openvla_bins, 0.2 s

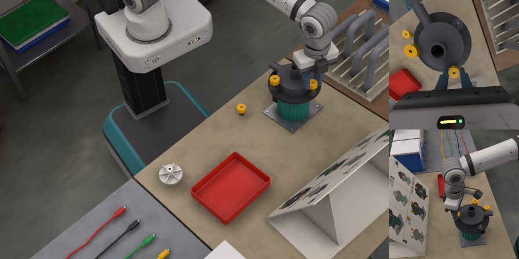R 325 -129 1595, 9 62 78, 94 -32 14, 27. Camera 1368, -9 -62 -78

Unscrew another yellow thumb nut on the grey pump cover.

128 128 128 125 110 106 37
